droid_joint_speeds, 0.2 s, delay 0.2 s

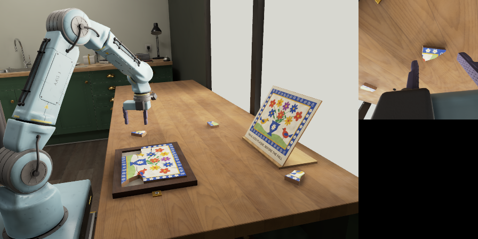R joints -45 26 0 103 -16 60 141, 407 343 67, 0 -1 -100, -92 38 0, 72. Torso joints 375. Base. Camera 358 -698 397, 18 94 -30, 98 -20 -5

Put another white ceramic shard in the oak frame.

[-0.01, 0.01, 0.00, -0.01, 0.00, 0.00, 0.01, 0.00, 0.000, 0.000, 0.000, 0.00]
